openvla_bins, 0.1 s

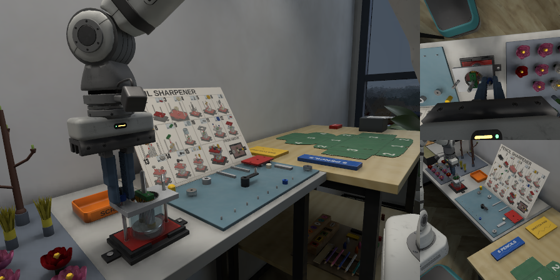R -139 82 386, 4 98 19, -71 16 -68, 12. Camera 245, -5 -98 -19

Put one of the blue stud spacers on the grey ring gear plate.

128 130 128 128 128 128 0
